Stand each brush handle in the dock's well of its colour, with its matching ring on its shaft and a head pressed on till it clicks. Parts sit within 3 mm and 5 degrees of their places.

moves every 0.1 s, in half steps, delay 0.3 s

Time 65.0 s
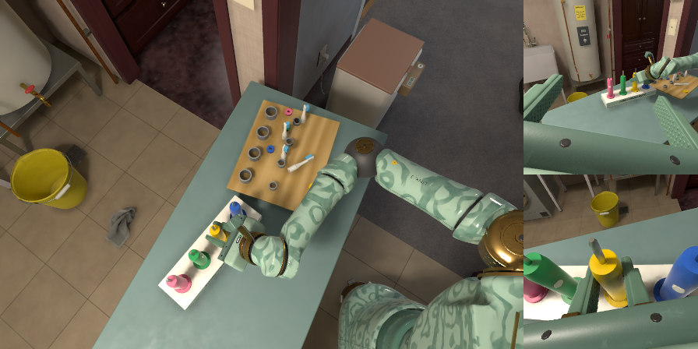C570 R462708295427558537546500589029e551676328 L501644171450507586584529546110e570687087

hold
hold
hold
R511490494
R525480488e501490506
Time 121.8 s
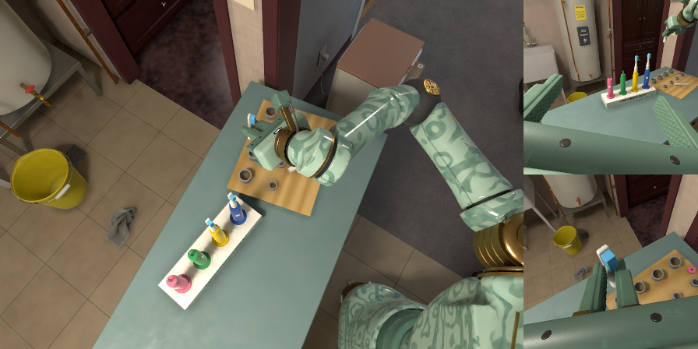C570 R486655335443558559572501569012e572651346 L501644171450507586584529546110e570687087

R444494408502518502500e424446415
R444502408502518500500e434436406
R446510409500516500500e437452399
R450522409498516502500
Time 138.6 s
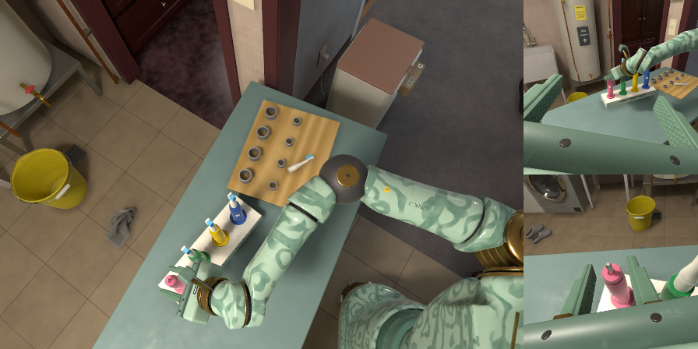C570 R441694266420555523528501596039e532650306 L501644171450507586584529546110e570687087

R515490497
R532482494498502500500
R551474497492510501500
R567474502484518499500
R573482513478524498500e517478530
R573492524474528497500
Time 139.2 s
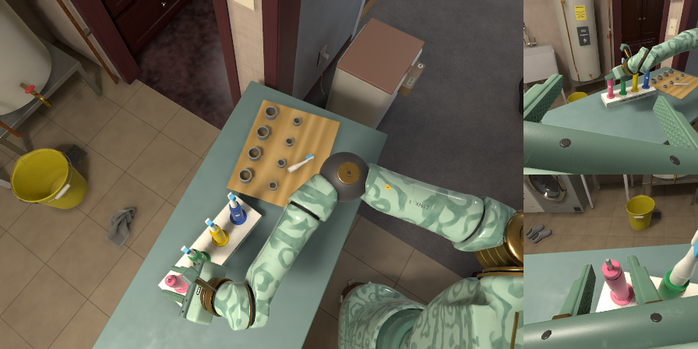C570 R444693265420556524529501596039e533649307 L501644171450507586584529546110e570687087

R568498531472530497500
R563502536472530495500
R558504539474530495500
R556506541474530497500
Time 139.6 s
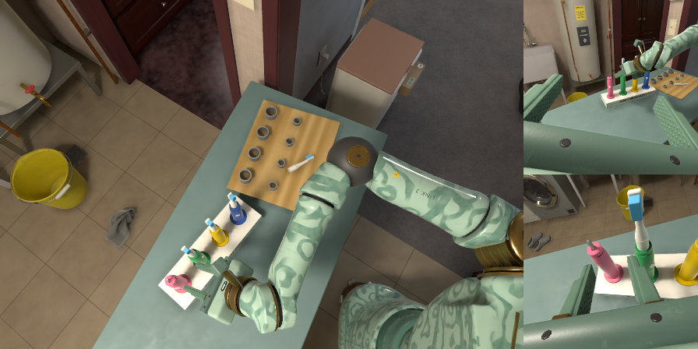C570 R458689267425560527543514589039e537645313 L501644171450507586584529546110e570687087

R552506540472530497500
R549508542472532495500
R547508543472532495500
R545510545472530497500
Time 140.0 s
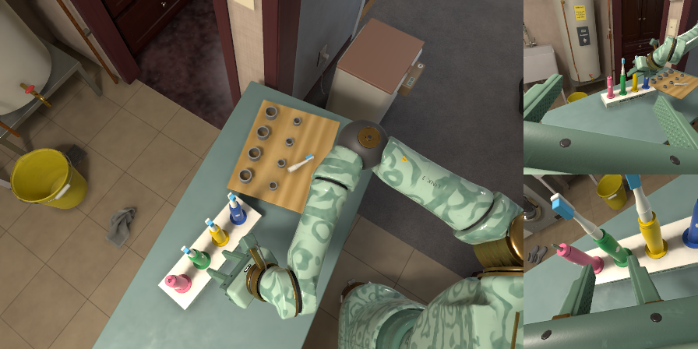C570 R470690275432567530561529574039e542644321 L501644171450507586584529546110e570687087

R543510544472530497500
R543510544472530495494
R539510544474530495500
R537510543474530497500
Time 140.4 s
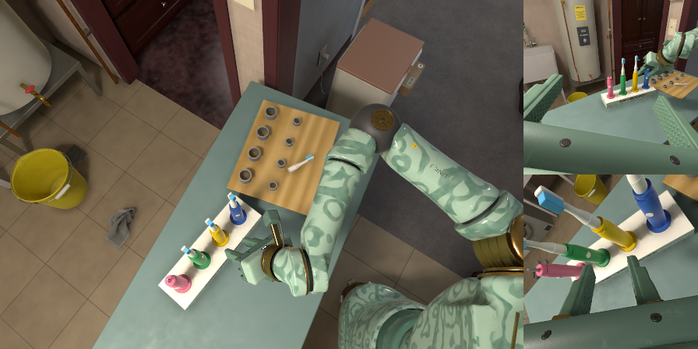C570 R480692283440574530575540553039e549644329 L501644171450507586584529546110e570687087

R537510543474530497500
R537510543474528497500
R536512545472528497500
R534512545472530495500
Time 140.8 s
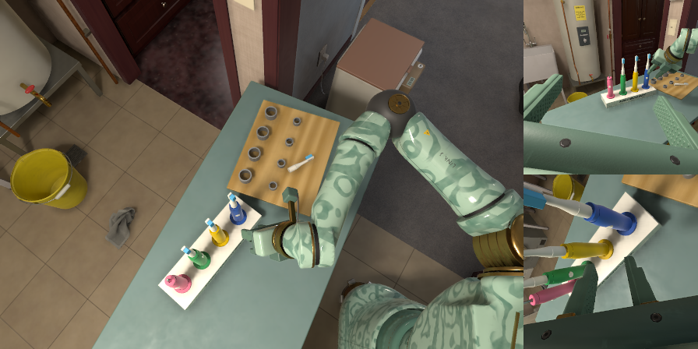C570 R488694292448581527585546527033e558645337 L501644171450507586584529546110e570687087

R532512545474530495500
R532512545474528497500
R532514545472528497500
R532514547472530497500
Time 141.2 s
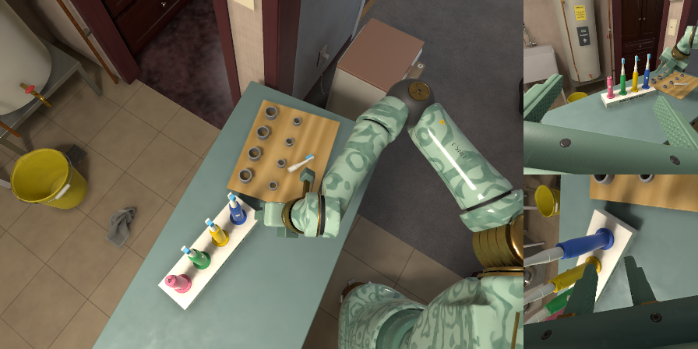C570 R496697302455587520589546499033e569647344 L501644171450507586584529546110e570687087

R530514546474530497500
R530514546474530495500
R530514548474528495500
R530514548474528497500
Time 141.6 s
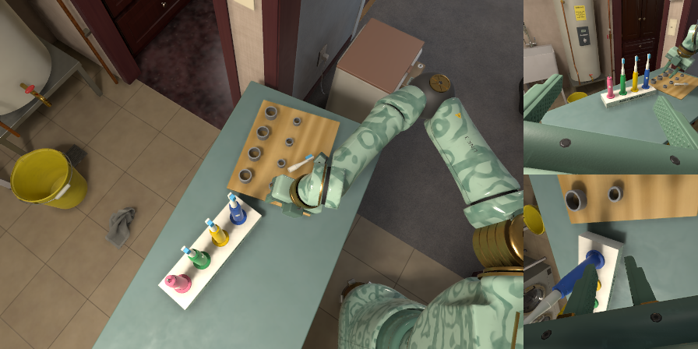C570 R502699311460591512586542472033e581650350 L501644171450507586584529546110e570687087

R530516548474528497500
R527518550472530497500
R527520552472530497500
R527522554474528497500
